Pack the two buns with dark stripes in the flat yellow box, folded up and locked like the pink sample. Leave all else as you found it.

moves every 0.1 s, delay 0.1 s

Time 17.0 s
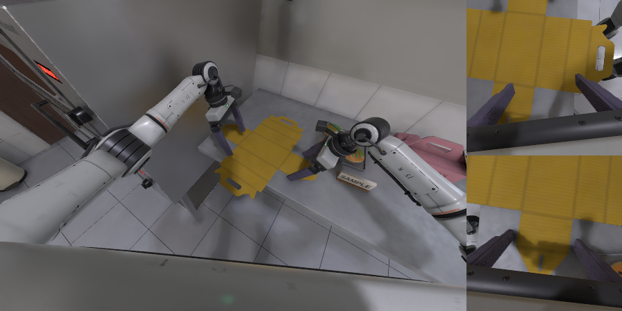C553 R564631334471593523562500578128e616580252 L504618355534593486462500408128e442568302

hold
hold
hold
hold
hold
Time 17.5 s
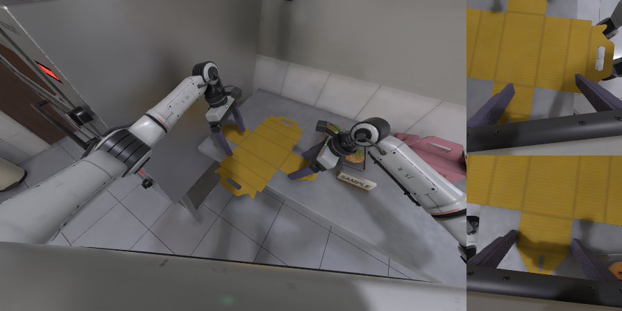C553 R564631334471593523562500578111e616580252 L504618355535593485462500408128e442568302

R500504500500500500497
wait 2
R503501493500497500500
R507498486500493500500 L501502500
R516497482500489500500 L505511498
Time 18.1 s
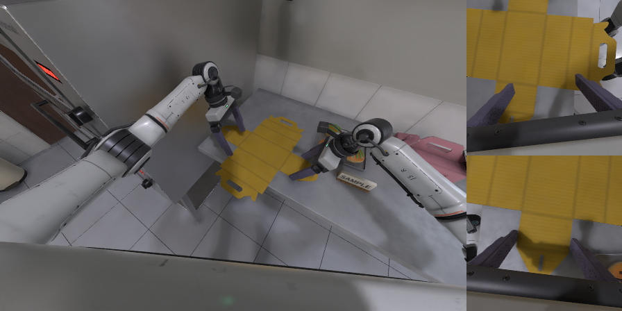C553 R565631333470593523561500579111e617579251 L504618355535593485462500408128e442568302

R522498482500487500500 L509522496
R526499486500486500500 L507524497
R525500492500487500500 L502521499
R515501496500492500500 L500517500
